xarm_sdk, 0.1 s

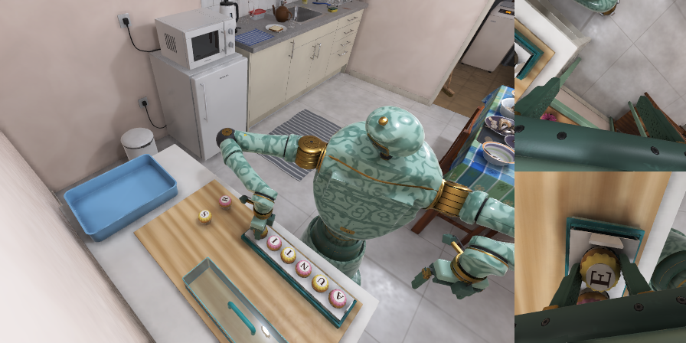R 344 -316 871, 1 0 -100, -100 -5 -1, 52. L 381 243 1023, 0 0 -100, -21 98 0, 110. Base. Camera 860 -144 1770, -64 -25 -72, -41 91 5
right.set_servo_cartesian([343.6, -315.5, 870.9, -179.2, 0.2, -87.3])
right.set_gripper_position(401)
left.set_servo_cartesian([381.3, 242.7, 1023.2, 179.9, 0.0, -168.1])
left.set_gripper_position(850)
base.move(0.0, 0.0, 0.0)

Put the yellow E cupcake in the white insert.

right.set_servo_cartesian([343.3, -315.0, 871.4, -179.2, 0.2, -87.3])
right.set_gripper_position(551)
base.move(0.1, 0.2, 0.0)
